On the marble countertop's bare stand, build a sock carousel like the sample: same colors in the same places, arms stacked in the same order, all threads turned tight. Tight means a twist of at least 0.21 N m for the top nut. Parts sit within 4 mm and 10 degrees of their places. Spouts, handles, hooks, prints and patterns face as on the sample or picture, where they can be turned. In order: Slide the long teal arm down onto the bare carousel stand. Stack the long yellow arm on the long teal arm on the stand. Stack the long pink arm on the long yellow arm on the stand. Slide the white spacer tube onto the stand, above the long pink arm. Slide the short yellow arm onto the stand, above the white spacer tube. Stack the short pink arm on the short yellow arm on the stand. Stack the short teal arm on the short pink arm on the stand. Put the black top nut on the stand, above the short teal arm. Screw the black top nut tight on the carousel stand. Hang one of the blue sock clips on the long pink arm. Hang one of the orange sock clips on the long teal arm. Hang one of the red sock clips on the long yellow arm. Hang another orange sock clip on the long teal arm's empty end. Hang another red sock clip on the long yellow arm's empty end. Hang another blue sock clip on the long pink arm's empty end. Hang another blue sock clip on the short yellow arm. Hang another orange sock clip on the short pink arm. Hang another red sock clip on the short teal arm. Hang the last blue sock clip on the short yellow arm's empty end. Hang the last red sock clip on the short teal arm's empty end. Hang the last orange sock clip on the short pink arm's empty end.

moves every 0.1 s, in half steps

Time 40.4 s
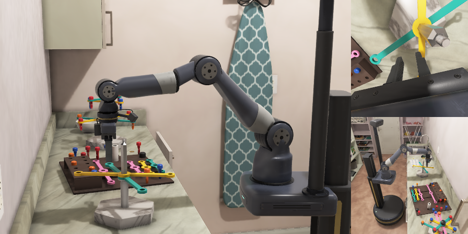C511 R446614634500600500519500402028e526542658

R491490560500470500500
R490494568500466500500
R490498572500464500500
R489502574499462502500
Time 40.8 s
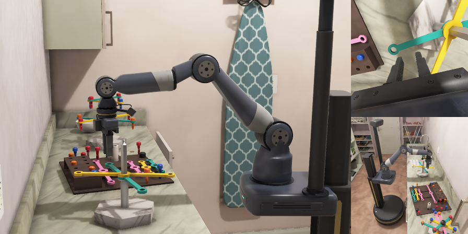C511 R444614648501600500544499410028e525541664

R490504572499462502500
R490506572502462501500
R490508572502462501500
R488510571500464500500
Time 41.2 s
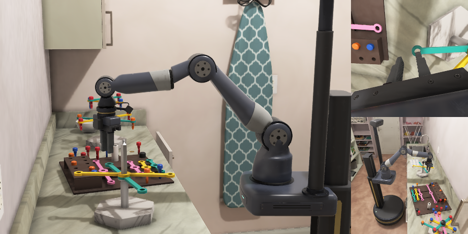C511 R441616664500600500568500427028e524542671

R490512572500464500500
R491516570501462503500
R491518570501462503500
R489518569500462500500
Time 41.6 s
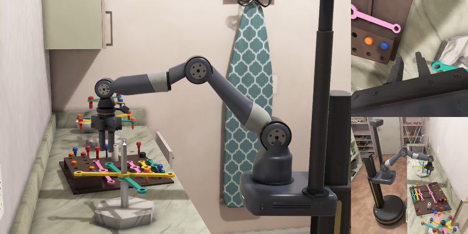C511 R438620679500600500586500449028e521544678

R489520569500462500500
R490522568500462500500
R491522566502464501500
R491526566501464503500
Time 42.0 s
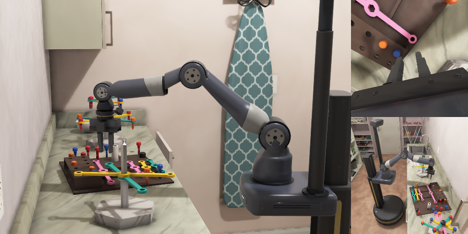C511 R435625694500600500597500475028e518549685

R491530566499462502500
R491532566500462500500
R490536561502464501500
R491540560501462503500
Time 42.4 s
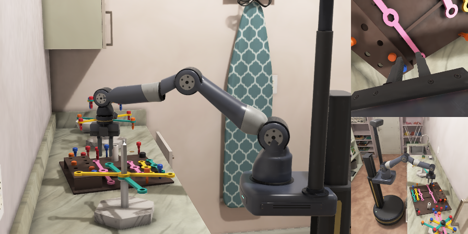C511 R432633708500600500600500504028e514556692

R493542556499462502500
R495548546500464500500
R496550533502468501500
R497542521502474501500
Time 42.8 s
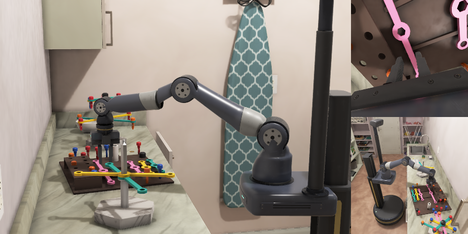C511 R431643717500600500595500530028e511564697

R500530511500482500500
R501516503500490500500
hold
hold
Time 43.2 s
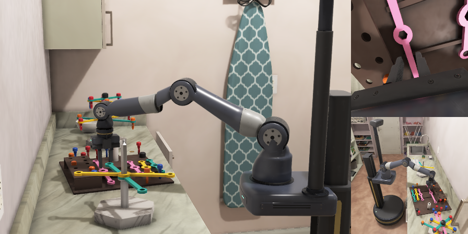C511 R431647718500600500593500536028e510567698

hold
hold
hold
R503498499
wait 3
R502516496500502500500
R500532496
